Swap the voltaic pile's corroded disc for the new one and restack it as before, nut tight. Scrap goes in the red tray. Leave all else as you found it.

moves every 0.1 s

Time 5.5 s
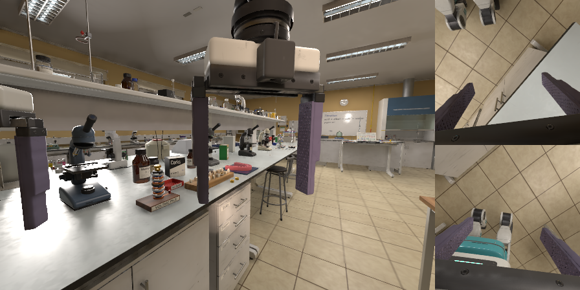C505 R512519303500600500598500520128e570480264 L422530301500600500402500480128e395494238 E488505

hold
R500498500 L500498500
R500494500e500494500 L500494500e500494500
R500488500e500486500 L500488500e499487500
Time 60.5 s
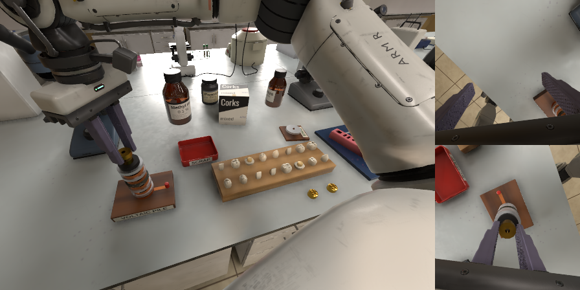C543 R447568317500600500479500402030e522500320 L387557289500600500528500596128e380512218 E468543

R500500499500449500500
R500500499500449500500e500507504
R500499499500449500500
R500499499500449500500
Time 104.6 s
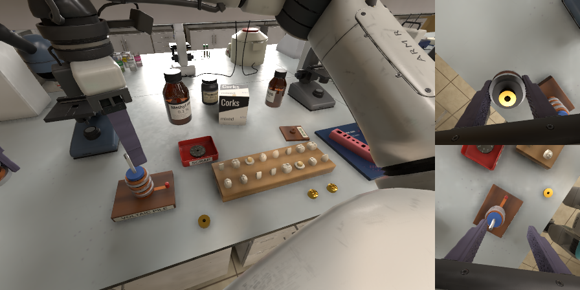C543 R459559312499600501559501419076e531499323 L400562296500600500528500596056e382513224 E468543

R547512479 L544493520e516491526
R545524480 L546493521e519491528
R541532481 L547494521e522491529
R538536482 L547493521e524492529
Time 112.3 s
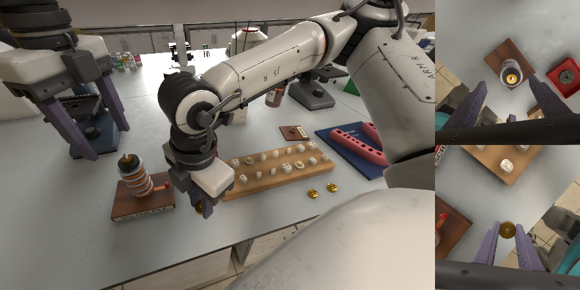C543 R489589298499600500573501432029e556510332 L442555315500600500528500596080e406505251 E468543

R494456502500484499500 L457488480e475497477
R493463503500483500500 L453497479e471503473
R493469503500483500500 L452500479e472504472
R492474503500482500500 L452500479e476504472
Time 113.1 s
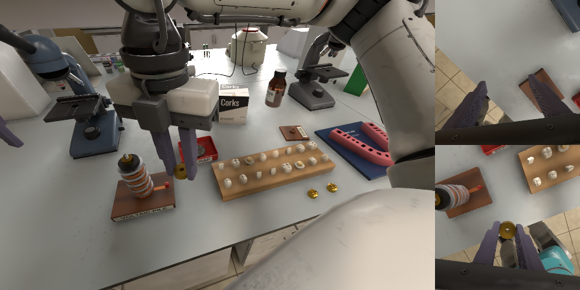C543 R481562302500600500598500479029e551503329 L401551297500600500528499596080e386506226 E468543

R478488510501482500500 L459508481e487508480
R475491512501482500500 L470512486
R472493513500483500500 L484515493
R470495514500483500500 L495512498
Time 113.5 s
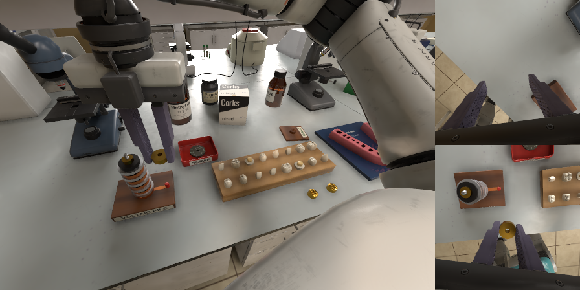C543 R470558307500600500600500506029e541503328 L388556291500600500528500596080e381510219 E468543

R467498515501482501500 L499506500
R465498515501482501500e471502493
R465499515500482501500e470503492
R468503515501483501500e473504492
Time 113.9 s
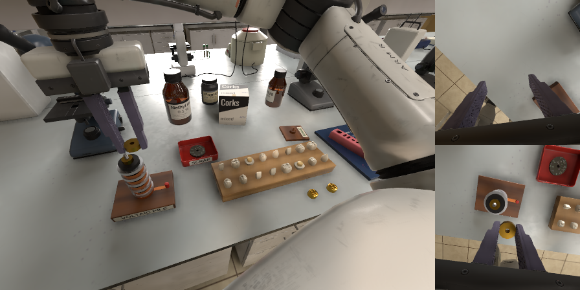C543 R455557313500600499594500533029e528505325 L387558291500600500528500596080e381510218 E468543

R473509513501486501500
R481514508501491501500
R491517504500496500500
R498513502500499500500
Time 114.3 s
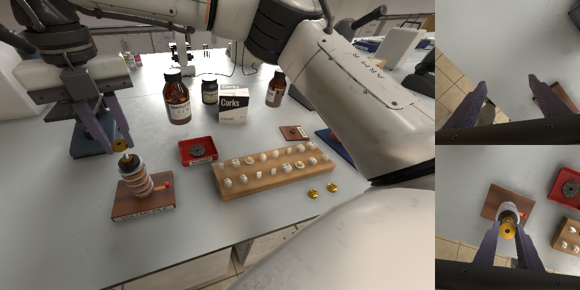C543 R447562317500600500588500547029e521508324 L387558291500600500528500596080e381510218 E468543

R500506500
hold
hold
hold
R500503501
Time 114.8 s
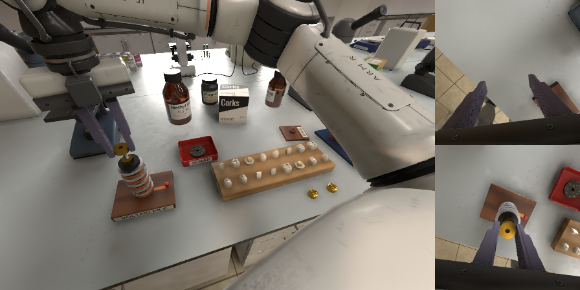C543 R447564317500600500588500547029e521509324 L387558291500600500528500596080e381510218 E468543

R499505501
R500506501
R500506500
R500504500
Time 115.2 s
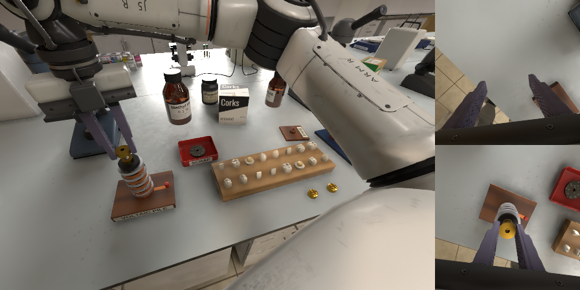C543 R447566317500600500588500547029e521510325 L387558291500600500528500596080e381510218 E468543

hold
hold
R500501500
R500502500
R500503500
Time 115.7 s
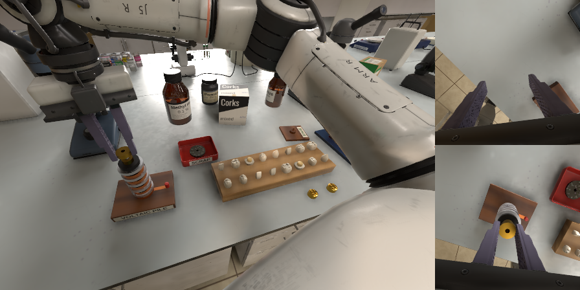C543 R447567317500600500588500547029e521511325 L387558291500600500528500596080e381510218 E468543

R500503500
hold
hold
R500502500500522500500
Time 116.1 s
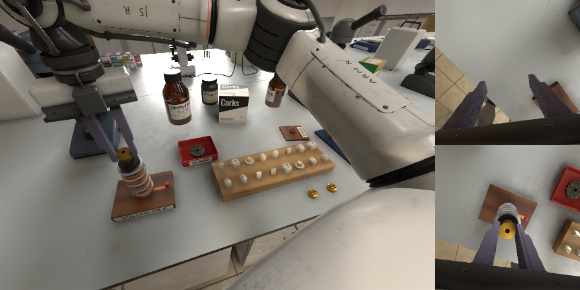C543 R447568318500600500590500543029e521511325 L387558291500600500528500596080e381510218 E468543

R500502500500544500500
R500502500500552500500
R500502500500553500500
R500502500500553500500e502490497
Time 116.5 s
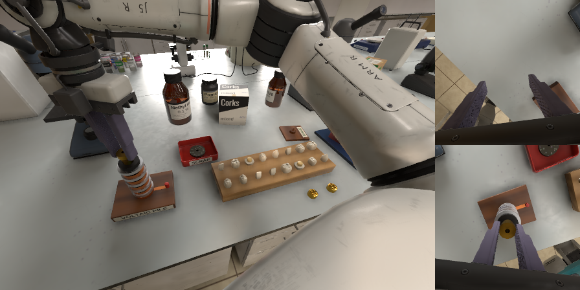C543 R447568318500600500594500467029e521509324 L387558291500600500528500596080e381510219 E468543

R500502500500553500500
R500502500500553500500
R500502500500553500500
R500502500500554500500
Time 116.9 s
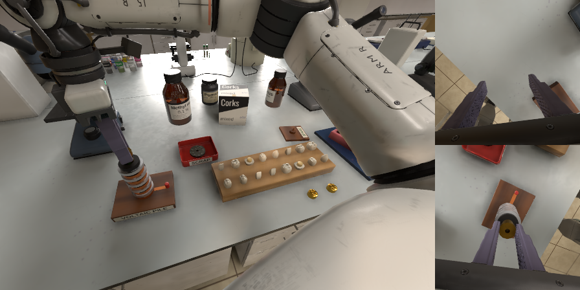C543 R447568318500600500542500409029e522505323 L387558291500600500528500596080e381510218 E468543

R500502500500553500500
R500502500500553500500e501489494
R500502500500553500500
R500502499500553500500
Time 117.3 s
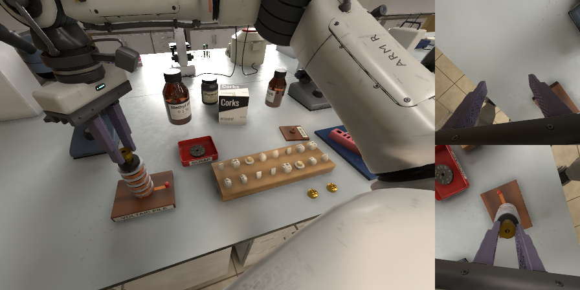C543 R447568318500600500463500407029e522501321 L387558291500600500528500596080e381510219 E468543

R500502499500553499500
R500502499500553499500
R500502499500553500500
R500502499500553500500e499487491
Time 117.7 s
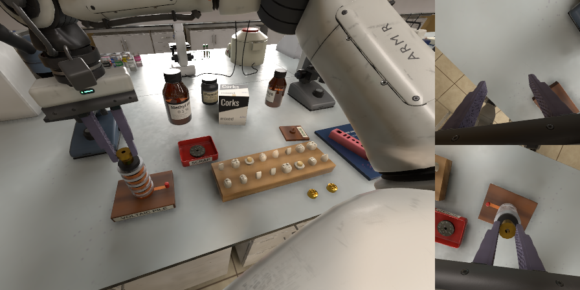C543 R447568317500600500407500462029e522497318 L387558291500600500528500596080e381510218 E468543

R500502499500553500500
R500502499500553500500
R500502499499553500500
R500502499499553500500
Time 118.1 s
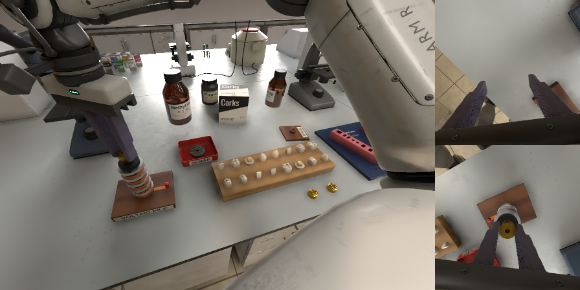C543 R447568317500600500409500541029e522491314 L387558291500600500528500596080e381510218 E468543

R500502499500552500500
R500502499500552500500
R500502500500549500500
R500502500500531500500
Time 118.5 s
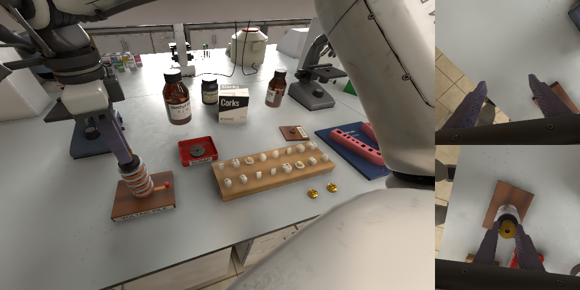C543 R447568318500600500459500591029e520487310 L387558291500600500528500596080e381510219 E468543

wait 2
R500502499500500500500
hold
R500502499500500500515
hold
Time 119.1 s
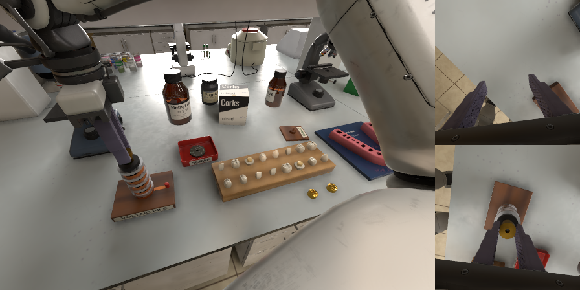C543 R447568317500600500463500593029e520486309 L387558291500600500528500596080e381510218 E468543

hold
hold
R499500500500496500500
R500500500500477500500e500503503
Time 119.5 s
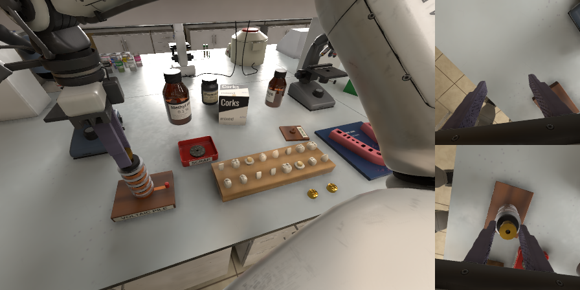C543 R447569317500600500457500590044e520487309 L387558291500600500528500596080e381510218 E468543

R500500501500456500500
R500500501500448500500
R500500500500447500500
R500500500500446500500
